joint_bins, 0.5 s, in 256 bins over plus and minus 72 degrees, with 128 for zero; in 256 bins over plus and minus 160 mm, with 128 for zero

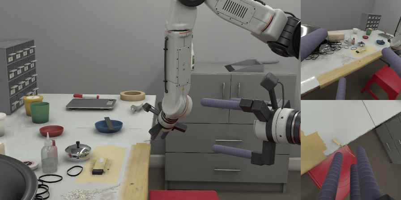R joints 120 11 -18 122 60 44 86, 381 -573 30, -7 -74 -67, -6 -67 74, 30. L joints 124 67 35 123 61 -31 59, 574 107 298, 42 -90 -7, -84 -42 34, 116. Torso joints 768. Camera 1077 820 544, -42 -88 -24, -90 43 0

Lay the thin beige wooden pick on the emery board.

125 130 128 127 124 129 131 32 128 128 128 128 128 128 128 255 128
